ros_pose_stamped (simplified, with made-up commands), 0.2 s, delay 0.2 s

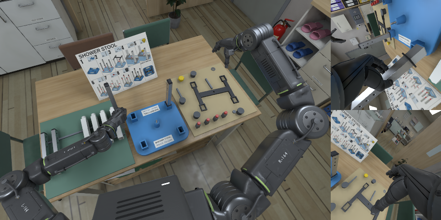R 595 -400 1149, 0 0 -100, 99 16 0, 81, tips 13 -10 103, 18 89 104, 3 90 105, -11 90 102, -24 88 86. L 553 95 945, 88 20 -43, -20 98 5, 15, tips 13 -26 104, 20 -54 105, 5 -54 105, -8 -35 47, -19 -35 43. Base. Camera 130 -31 1683, 45 -13 -88, -24 -97 2
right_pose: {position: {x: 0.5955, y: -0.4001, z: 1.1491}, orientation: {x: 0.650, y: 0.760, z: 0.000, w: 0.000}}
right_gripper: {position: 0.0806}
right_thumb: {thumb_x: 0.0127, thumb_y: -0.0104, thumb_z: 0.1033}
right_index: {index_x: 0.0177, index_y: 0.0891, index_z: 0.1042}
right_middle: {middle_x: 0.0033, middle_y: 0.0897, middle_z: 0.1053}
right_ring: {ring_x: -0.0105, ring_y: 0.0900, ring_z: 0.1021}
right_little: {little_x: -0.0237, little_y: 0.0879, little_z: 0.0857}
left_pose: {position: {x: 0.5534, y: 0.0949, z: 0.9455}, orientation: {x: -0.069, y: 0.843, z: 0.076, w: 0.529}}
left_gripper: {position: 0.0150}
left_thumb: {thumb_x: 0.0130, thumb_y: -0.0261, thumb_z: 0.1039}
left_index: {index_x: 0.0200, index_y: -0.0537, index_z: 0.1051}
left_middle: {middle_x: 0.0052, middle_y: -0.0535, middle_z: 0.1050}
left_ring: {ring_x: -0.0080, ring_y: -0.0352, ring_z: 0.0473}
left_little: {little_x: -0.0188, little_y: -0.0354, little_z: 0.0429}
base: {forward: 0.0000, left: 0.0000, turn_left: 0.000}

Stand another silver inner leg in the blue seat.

right_pose: {position: {x: 0.5954, y: -0.4004, z: 1.1489}, orientation: {x: 0.650, y: 0.760, z: 0.000, w: 0.000}}
right_thumb: {thumb_x: 0.0125, thumb_y: -0.0103, thumb_z: 0.1033}
right_index: {index_x: 0.0178, index_y: 0.0890, index_z: 0.1043}
right_middle: {middle_x: 0.0033, middle_y: 0.0896, middle_z: 0.1053}
right_ring: {ring_x: -0.0106, ring_y: 0.0899, ring_z: 0.1022}
right_little: {little_x: -0.0237, little_y: 0.0878, little_z: 0.0858}
left_pose: {position: {x: 0.5725, y: 0.0384, z: 0.9400}, orientation: {x: -0.059, y: 0.740, z: 0.056, w: 0.667}}
left_gripper: {position: 0.0004}
left_thumb: {thumb_x: 0.0140, thumb_y: -0.0422, thumb_z: 0.0981}
left_index: {index_x: 0.0188, index_y: -0.0463, index_z: 0.1027}
left_middle: {middle_x: 0.0044, middle_y: -0.0452, middle_z: 0.1016}
left_ring: {ring_x: -0.0081, ring_y: -0.0349, ring_z: 0.0474}
left_little: {little_x: -0.0180, little_y: -0.0349, little_z: 0.0432}
base: {forward: 0.0000, left: -0.0001, turn_left: 0.000}
